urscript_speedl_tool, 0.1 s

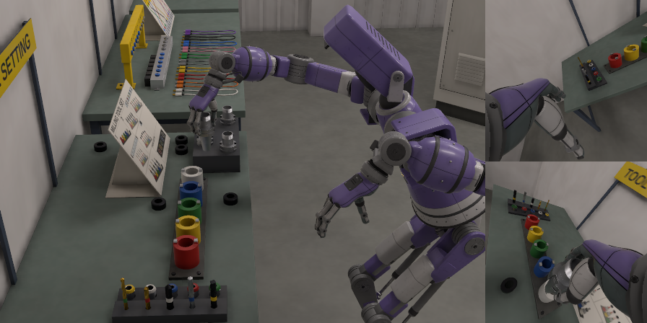R -137 968 1892, 1 100 0, -69 1 -72, 54, tips 15 12 124, 24 82 125, 6 81 125, -10 42 56. L 224 895 1242, 0 100 0, 97 0 26, 96, tips 15 12 123, 21 -106 124, 4 -106 125, -13 -107 122. Base. Camera 1217, -1 50 86, 100 1 0

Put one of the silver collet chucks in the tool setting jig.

speedl(in_tool([0.119, 0.209, 0.031, 0.00, 0.00, 0.00]), a=5) # right
rq_move(151) # right
set_thumb([0.000, 0.000, 0.000]) # right
set_index([0.000, 0.000, 0.000]) # right
set_middle([0.000, 0.000, 0.000]) # right
set_ring([0.000, 0.000, 0.000]) # right
speedl(in_tool([0.000, 0.000, 0.000, 0.00, 0.00, 0.00]), a=5) # left
rq_move(0) # left
set_thumb([0.000, 0.000, 0.000]) # left
set_index([0.000, 0.000, 0.000]) # left
set_middle([0.000, 0.000, 0.000]) # left
set_ring([0.000, 0.000, 0.000]) # left
set_base([0.000, 0.000, 0.00])
